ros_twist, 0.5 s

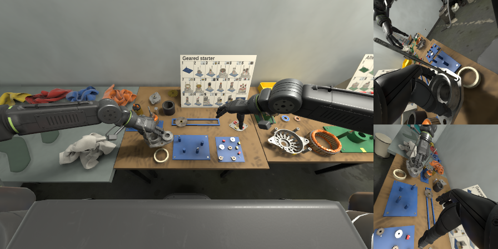R 409 -167 218, 0 0 -100, 58 82 0, 81, tips 13 -10 103, 18 89 104, 3 90 105, -11 90 102, -24 88 86. L 402 159 130, 17 0 -98, 4 100 1, 75, tips 13 3 105, 20 -85 105, 5 -85 106, -8 -34 48, -18 -34 43. Base. Head 0 56. Camera 125 0 620, 56 0 -83, 0 -100 0

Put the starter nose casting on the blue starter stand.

right_twist: {linear: {x: 0.000, y: -0.001, z: 0.000}, angular: {x: 0.00, y: 0.00, z: 0.00}}
right_gripper: {position: 0.081}
right_thumb: {thumb_x: 0.000, thumb_y: 0.000, thumb_z: 0.000}
right_index: {index_x: 0.000, index_y: 0.000, index_z: 0.000}
right_middle: {middle_x: 0.000, middle_y: 0.000, middle_z: 0.000}
right_ring: {ring_x: 0.000, ring_y: 0.000, ring_z: 0.000}
right_little: {little_x: 0.000, little_y: 0.000, little_z: 0.000}
left_twist: {linear: {x: -0.012, y: -0.220, z: 0.050}, angular: {x: 0.01, y: -0.01, z: 0.06}}
left_gripper: {position: 0.060}
left_thumb: {thumb_x: 0.000, thumb_y: 0.000, thumb_z: 0.000}
left_index: {index_x: 0.000, index_y: 0.000, index_z: 0.000}
left_middle: {middle_x: 0.000, middle_y: 0.000, middle_z: 0.000}
left_ring: {ring_x: 0.000, ring_y: -0.002, ring_z: -0.002}
left_little: {little_x: -0.001, little_y: -0.002, little_z: -0.001}
cmd_vel: {linear: {x: 0.000, y: 0.000}, angular: {z: 0.000}}
head: {pan: 0.00, tilt: 0.00}
